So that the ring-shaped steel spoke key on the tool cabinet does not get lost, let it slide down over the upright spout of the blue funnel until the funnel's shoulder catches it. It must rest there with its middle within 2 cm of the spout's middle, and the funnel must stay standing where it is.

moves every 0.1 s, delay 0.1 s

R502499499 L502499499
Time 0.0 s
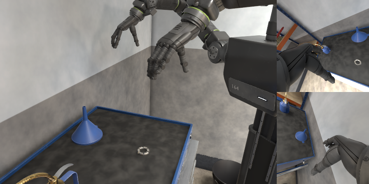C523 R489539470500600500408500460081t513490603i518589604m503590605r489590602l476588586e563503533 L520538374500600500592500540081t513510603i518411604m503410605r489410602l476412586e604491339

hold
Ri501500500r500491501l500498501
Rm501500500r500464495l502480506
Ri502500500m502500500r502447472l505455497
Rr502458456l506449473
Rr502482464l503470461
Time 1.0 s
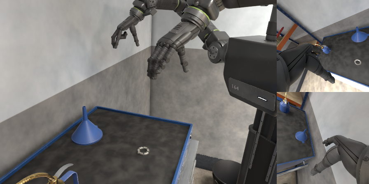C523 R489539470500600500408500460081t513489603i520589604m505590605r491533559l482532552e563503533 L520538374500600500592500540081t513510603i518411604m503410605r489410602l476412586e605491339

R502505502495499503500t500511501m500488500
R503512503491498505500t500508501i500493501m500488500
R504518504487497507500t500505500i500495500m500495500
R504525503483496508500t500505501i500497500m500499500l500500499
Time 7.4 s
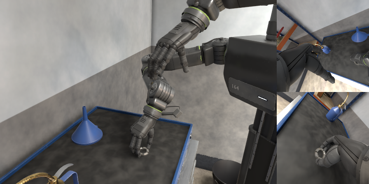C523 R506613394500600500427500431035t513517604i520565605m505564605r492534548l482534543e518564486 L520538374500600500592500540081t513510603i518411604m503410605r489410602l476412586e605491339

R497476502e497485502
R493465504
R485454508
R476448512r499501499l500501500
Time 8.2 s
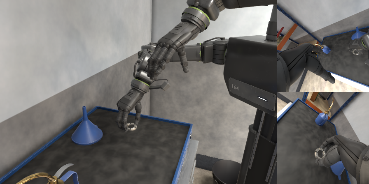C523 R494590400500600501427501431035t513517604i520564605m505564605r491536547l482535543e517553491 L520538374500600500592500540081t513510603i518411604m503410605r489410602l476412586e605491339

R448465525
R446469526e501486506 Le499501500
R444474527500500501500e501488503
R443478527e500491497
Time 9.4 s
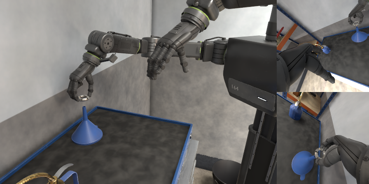C523 R453574418500600500428500431035t513517604i520564605m505564605r491536547l482535543e517545491 L520538374500600500592500540081t513510603i518411604m503410605r489410602l476412586e605491339

hold
hold
R501504500
R501509500
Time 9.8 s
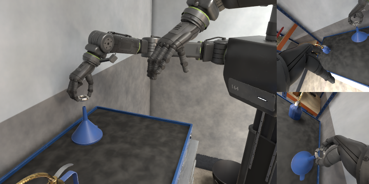C523 R453574417500600500428500431035t513517604i520564605m505564605r491536547l482535543e517545491 L520538374500600500592500540081t513510603i518411604m503410605r489410602l476412586e605491339

R501514500
R501517500
R501518500
R501518500
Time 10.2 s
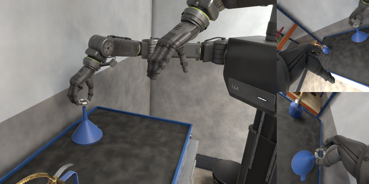C523 R453579417500600500428500431035t513517604i520564605m505564605r491536547l482535543e517548491 L520538374500600500592500540081t513510603i518411604m503410605r489410602l476412586e605491339

R502519501
R502520501
R502521500
R502522500
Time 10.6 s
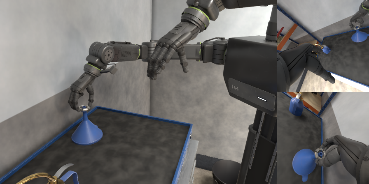C523 R453586418500600500428500431035t513517604i520564605m505564605r491536547l482535543e517551492 L520538374500600500592500540081t513510603i518411604m503410605r489410602l476412586e605491339

R501522500
R501521500
R501518500
R502513500
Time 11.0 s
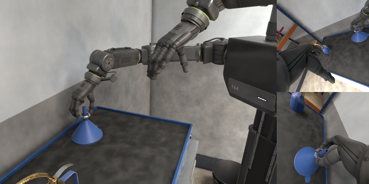C523 R453592418500600500428500431035t513517604i520564605m505564605r491536547l482535543e517553492 L520538374500600500592500540081t513510603i518411604m503410605r489410602l476412586e605491339

R502508500e501501500
hold
hold
hold
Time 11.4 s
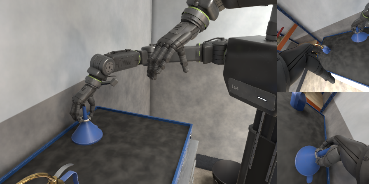C523 R453595418500600500428500431035t513517604i520564605m505564605r491536547l482535543e517554492 L520538374500600500592500540081t513510603i518411604m503410605r489410602l476412586e605491339

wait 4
R502499499
hold
hold
Rt501507499i499496500m500496499
R502498500t500501500i500499500m500499500
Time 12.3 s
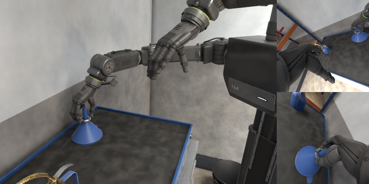C523 R453595417500600500428500431035t513517604i520565605m505564605r491536547l482535543e517554492 L520538374500600500592500540081t513510603i518411604m503410605r489410602l476412586e605491339

R502493500t500499500i500501500m500501500
R502487500t500499500i500502500m500502500
R501477500t500499500i500503500m500502500
R501470500t500498500i500503500m500503500
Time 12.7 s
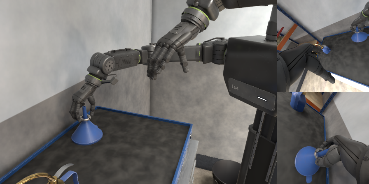C523 R453593417500600500428500431039t513515605i520566605m505566605r491536547l482535543e517554492 L520538374500600500592500540081t513510603i518411604m503410605r489410602l476412586e605491339

R501464500t500492500i500506500m500506500r500499503l500499503
R502461500t500496500i500501500m500501500
R504459501t500493500i500505500m500505500r501498504l501497504
R507459502t500489500i500509500m500509500r500499504l501499504
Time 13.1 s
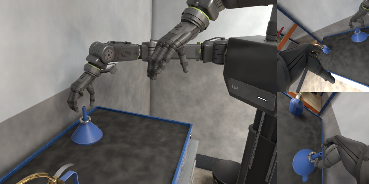C523 R453581418500600500428500431049t513509605i520571605m505570605r492534550l482534546e517548491 L520538374500600500592500540081t513510603i518411604m503410605r489410602l476412586e605491339

R516457506t500485500i500514500m500515500r500500503l500500503
R527458511t500484499i500514499m500516500r500501503l500500502e505481519
R539463516r500500502e507482528
R547471519500500499500i500504499e512481537
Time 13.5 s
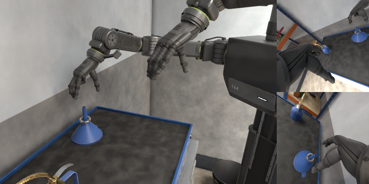C523 R458569419499600500428499431081t513493604i520587605m505587605r492535554l482533549e517544494 L520538374500600500592500540081t513510603i518411604m503410605r489410602l476412586e605491339

R550480521m500501500l500500501e513484537
R548487520r500500501e515487537
R540493516e513489529
R531497512e511491522
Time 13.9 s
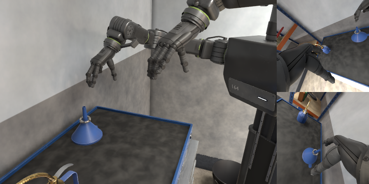C523 R474562426499600500427499431081t513490603i520589604m505590605r492534555l482533550e522538508 L520538374500600500592500540081t513510603i518411604m503410605r489410602l476412586e605491339

R520498507
hold
hold
hold
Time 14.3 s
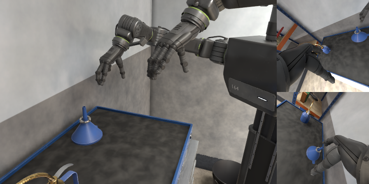C523 R478562428500600500428500431081t513490603i520589604m505590605r492534555l482533550e524537512 L520538374500600500592500540081t513510603i518411604m503410605r489410602l476412586e605491339

hold
hold
R502499500
hold
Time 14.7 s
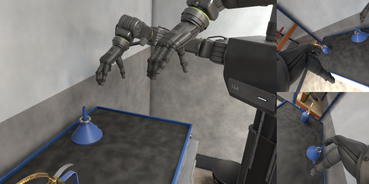C523 R478562428500600500428500431081t513490603i520589604m505590605r492534555l482533550e524537512 L520538374500600500592500540081t513510603i518411604m503410605r489410602l476412586e605491339

hold
hold
hold
hold
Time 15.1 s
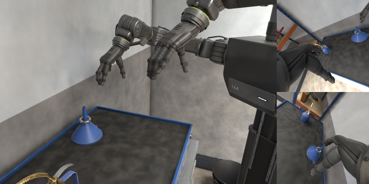C523 R478562428500600500428500431081t513490603i520589604m505590605r492534555l482533550e524537512 L520538374500600500592500540081t513510603i518411604m503410605r489410602l476412586e605491339

done
